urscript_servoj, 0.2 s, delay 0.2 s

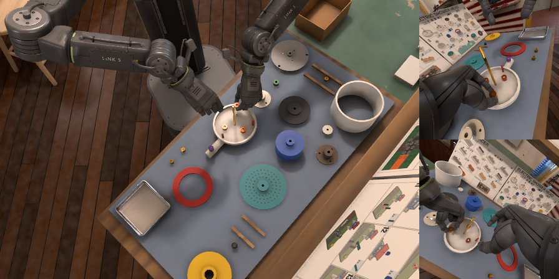R joints 117 40 -117 108 82 -44 57, 544 -81 1038, -6 16 -98, 94 34 0, 26, tips 13 13 104, 13 65 105, 5 37 62, -8 34 55, -18 33 50. L joints 92 34 -109 105 56 -38 80, 531 0 925, -11 -36 -93, -96 30 0, 5, tips 12 -24 104, 13 -47 106, 5 -37 55, -9 -35 50, -18 -34 45. Torso joints 714. Base. Camera 983 -206 1904, -37 8 -92, 45 89 -11
servoj([2.0358, 0.7008, -2.0420, 1.8825, 1.4293, -0.7618, 1.0011]) # right
rq_move(174) # right
set_thumb([0.013, 0.013, 0.104]) # right
set_index([0.013, 0.065, 0.105]) # right
set_middle([0.005, 0.037, 0.062]) # right
set_ring([-0.008, 0.034, 0.055]) # right
set_little([-0.018, 0.033, 0.050]) # right
servoj([1.6026, 0.5870, -1.8947, 1.8283, 0.9792, -0.6598, 1.4001]) # left
rq_move(239) # left
set_thumb([0.012, -0.024, 0.104]) # left
set_index([0.013, -0.047, 0.106]) # left
set_middle([0.005, -0.037, 0.055]) # left
set_ring([-0.009, -0.035, 0.050]) # left
set_little([-0.018, -0.034, 0.045]) # left
set_torso([0.714])
set_base([0.000, 0.000, 0.0000])

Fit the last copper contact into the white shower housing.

servoj([2.0355, 0.7014, -2.0420, 1.8834, 1.4286, -0.7612, 1.0017]) # right
servoj([1.5614, 0.5422, -1.8908, 1.7534, 0.9650, -0.6350, 1.3881]) # left
rq_move(255) # left
set_thumb([0.014, -0.031, 0.103]) # left
set_index([0.015, -0.041, 0.104]) # left
set_middle([0.005, -0.037, 0.054]) # left
set_ring([-0.009, -0.036, 0.048]) # left
set_little([-0.018, -0.035, 0.044]) # left
